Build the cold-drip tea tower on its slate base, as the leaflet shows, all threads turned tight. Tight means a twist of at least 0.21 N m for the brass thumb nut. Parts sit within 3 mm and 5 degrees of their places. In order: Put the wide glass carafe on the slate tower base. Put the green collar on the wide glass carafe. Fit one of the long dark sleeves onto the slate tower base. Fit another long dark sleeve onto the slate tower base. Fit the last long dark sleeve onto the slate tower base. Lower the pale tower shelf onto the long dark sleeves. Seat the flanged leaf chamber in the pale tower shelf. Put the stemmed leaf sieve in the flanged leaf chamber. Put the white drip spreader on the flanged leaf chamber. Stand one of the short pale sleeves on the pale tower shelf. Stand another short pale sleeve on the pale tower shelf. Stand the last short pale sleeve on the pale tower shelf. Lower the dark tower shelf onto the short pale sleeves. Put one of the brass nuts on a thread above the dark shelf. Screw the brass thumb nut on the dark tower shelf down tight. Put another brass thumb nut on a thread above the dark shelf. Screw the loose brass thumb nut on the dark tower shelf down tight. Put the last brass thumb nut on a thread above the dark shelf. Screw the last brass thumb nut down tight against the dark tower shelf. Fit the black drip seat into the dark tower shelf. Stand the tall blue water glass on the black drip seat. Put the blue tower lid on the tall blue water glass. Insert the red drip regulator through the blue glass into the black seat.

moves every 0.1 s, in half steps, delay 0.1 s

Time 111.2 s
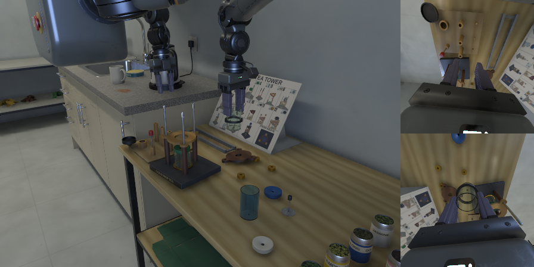C522 R520578484501600501425501434046e545479423 L465581552508599485589500547038e402485600

R412446520498502501500e478450560
R413446527e476452561
R412448529e463440567
R414462528e462452568
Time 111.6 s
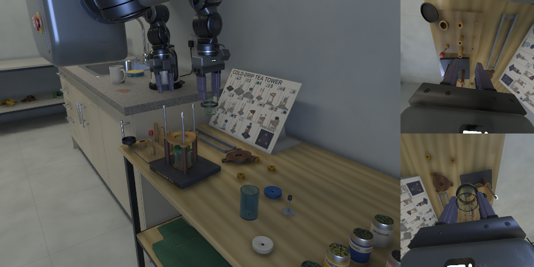C522 R501566489501600500425501434046e539466437 L465581552508599485589500547038e402485600

R415482526499500503500e465484570
R430512521e475508563
R454538516
R473554509
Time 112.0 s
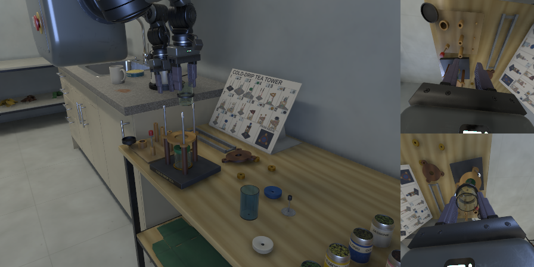C522 R484565494500600500425500434046e533466450 L465581552508599485589500547038e402485600

R487560504
R495564503
R498564501
R499560498e503552514
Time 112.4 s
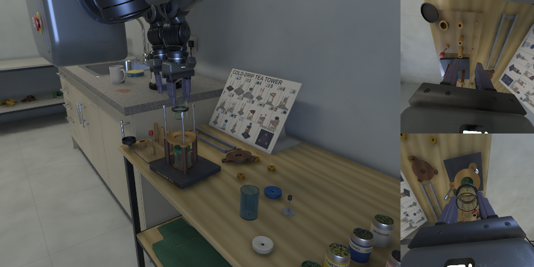C522 R482579495500600499424499434046e533477456 L465581552508599485589500547038e402485600

R502554499e503548510
R502536499
R500518500
R500510500
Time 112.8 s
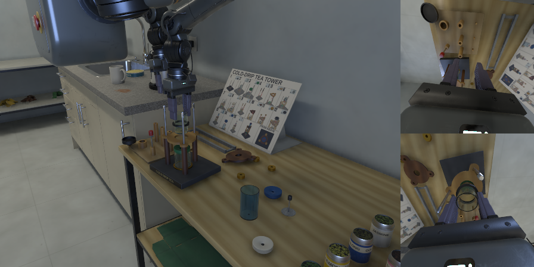C522 R482588495500600500425499434046e534483457 L465581552508599485589500547038e402484600

R500508500
R500506500
R500502500
hold
